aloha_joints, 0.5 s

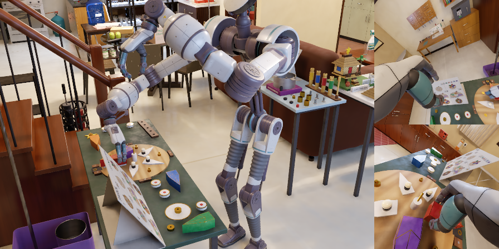R joints 52 48 -50 88 87 -61 -52, 673 -248 856, 1 0 -100, 30 95 1, 47, tips 22 23 153, 30 91 155, 6 91 155. L joints 100 26 -58 103 58 -108 62, 694 7 1371, -1 0 -100, -100 0 1, 50, tips 22 -23 153, 30 -93 155, 6 -93 154. Torso joints 547. Camera 1435 1262 1819, -56 -70 -43, -77 64 -3
[1.746, 0.446, -1.012, 1.794, 1.010, -1.881, 1.086, 0.42, 0.022, -0.023, 0.153, 0.030, -0.093, 0.155, 0.006, -0.093, 0.154, 0.900, 0.846, -0.868, 1.539, 1.527, -1.072, -0.901, 0.40, 0.022, 0.023, 0.153, 0.030, 0.091, 0.155, 0.006, 0.091, 0.155, 0.547]

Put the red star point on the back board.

[1.746, 0.446, -1.011, 1.794, 1.011, -1.881, 1.086, 0.43, 0.022, -0.022, 0.154, 0.030, -0.094, 0.155, 0.006, -0.093, 0.155, 0.889, 0.840, -0.868, 1.528, 1.527, -1.060, -0.919, 0.28, 0.022, 0.036, 0.151, 0.030, 0.083, 0.154, 0.006, 0.086, 0.154, 0.547]
